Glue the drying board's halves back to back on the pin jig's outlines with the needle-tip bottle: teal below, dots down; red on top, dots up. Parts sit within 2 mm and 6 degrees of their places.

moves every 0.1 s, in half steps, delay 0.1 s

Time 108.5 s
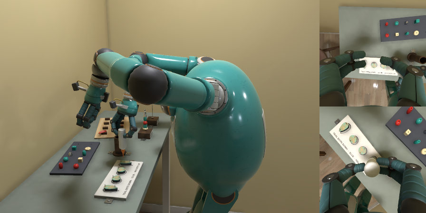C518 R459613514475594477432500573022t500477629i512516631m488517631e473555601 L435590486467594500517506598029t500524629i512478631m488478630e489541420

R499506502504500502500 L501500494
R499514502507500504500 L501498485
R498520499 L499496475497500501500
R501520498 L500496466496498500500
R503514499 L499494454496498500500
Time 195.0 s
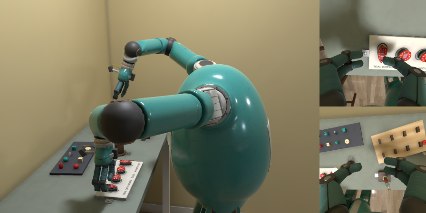C518 R449594583467594503518503598045t500468630i512530631m488531630e512542642 L453634462500600500518500598040t500529629i512472631m488472631e476555395

L500510500
L500510500
L500510500
L500510500
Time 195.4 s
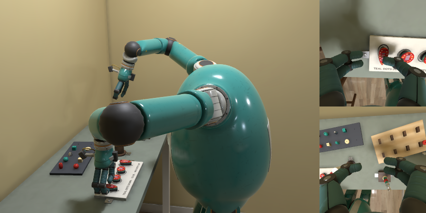C518 R449594583467594503518503598045t500468630i512530631m488531630e512542642 L453637462500600500518500598040t500529629i512472631m488472631e476556395

L500508500
L500506500
L500506500
L500506500
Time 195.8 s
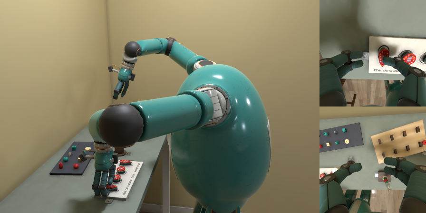C518 R449594583467594503518503598045t500468630i512530631m488531630e512542641 L453638462500600500518500598040t500529629i512472631m488472631e475557395

L500504500
hold
Lt500500501
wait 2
L501504498
L501508498
hold
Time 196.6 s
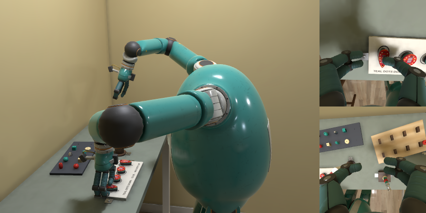C518 R450594583467594503518503598045t500468630i512530631m488531630e512542641 L453639462499600500518500598039t500529629i512472631m488472631e475557395

Lt500501502
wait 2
L499496497t500502503
L499484497
L496464503500500504500
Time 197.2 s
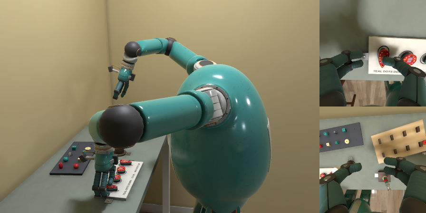C518 R449594583467594503518503598045t500468630i512530631m488531630e512542642 L453638462500600500518500598039t500529629i512472631m488472631e476557395

L489442508501500512500t500499500
L476424519502500526500t500499499
L461416527506500537500e510460503
L450412535505500534500t500499499e497464510
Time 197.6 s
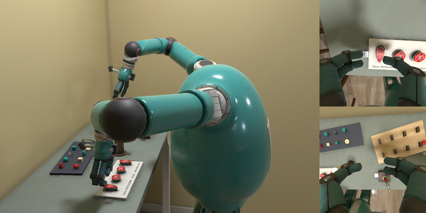C518 R449594583467594503518503598045t500468630i512530631m488531630e512542642 L449625465486599502518501598040t500530631i512472631m488472631e478550394

L447410538506500523500t500500499
L445410537506500514500
L446416535505502507500
L455430531504502505500
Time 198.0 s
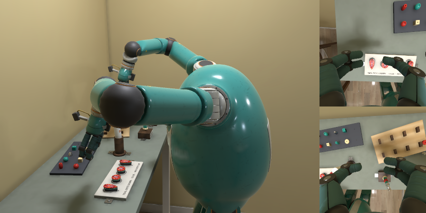C518 R449594583467594503518503598045t500468630i512530631m488531630e512542642 L438607472471595505518500598040t500529630i512472631m488472631e476545397

L465444525504500505500
L477462515504500502500
L486476509
L494490503502500501500
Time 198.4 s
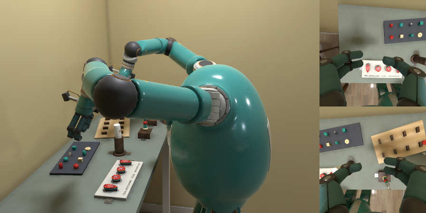C518 R449594583467594503518503598045t500468630i512530631m488531630e512542642 L430594477469595509519497598040t500529629i512472631m488472631e472542402

hold
hold
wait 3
L497502501
hold
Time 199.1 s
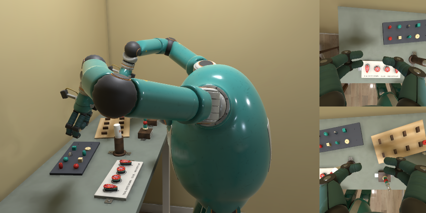C518 R449594583467594503518503598045t500468630i512530631m488531630e512542642 L429593478468594509518496598040t500529629i512472631m488472631e472542402

L498502499
hold
hold
hold
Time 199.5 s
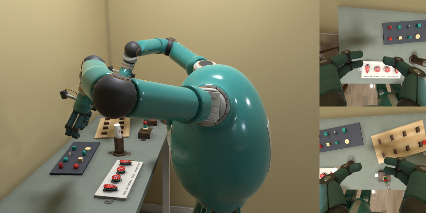C518 R449594583467594503518503598045t500468630i512530631m488531630e512542642 L429594478468594509518496598040t500529629i512472631m488472631e472543402

hold
hold
hold
hold
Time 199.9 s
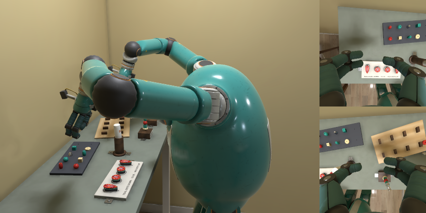C518 R449594583467594503518503598045t500468630i512530631m488531630e512542642 L429594477468594509518496598040t500529629i512472631m488472631e472543402

hold
hold
hold
hold
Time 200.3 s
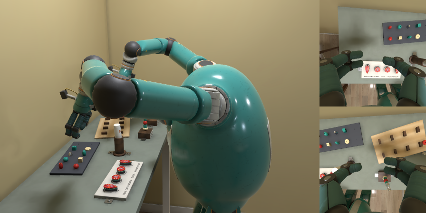C518 R449594583467594503518503598045t500468630i512530631m488531630e512542642 L429594477468594509518496598040t500529629i512472631m488472631e472543402

done
